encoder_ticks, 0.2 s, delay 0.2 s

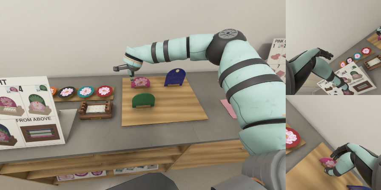R joints 100 46 -98 86 -135 71 -115, 614 -135 133, -1 0 -100, 98 -20 -1, 33, tips 13 17 104, 18 62 105, 3 62 105. L joints 129 79 -74 98 138 -116 88, 448 226 495, 0 0 -100, -100 0 0, 81, tips 13 10 103, 18 -89 104, 3 -90 105. Torso joints 274. Base. Head -18 42. Camera 121 -26 541, 64 -23 -74, -31 -95 3
3184,2575,932,3025,517,2860,734,33,13,17,104,18,62,105,3,62,105,3513,2942,1208,3168,3617,731,3055,81,13,10,103,18,-89,104,3,-90,105,274,0,0,2048,1841,2529

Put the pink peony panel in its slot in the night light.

3143,2622,940,2948,561,2779,650,33,13,17,104,18,62,105,3,63,105,3513,2943,1208,3168,3617,731,3054,81,13,10,103,18,-89,104,3,-90,105,274,0,0,2048,1842,2528
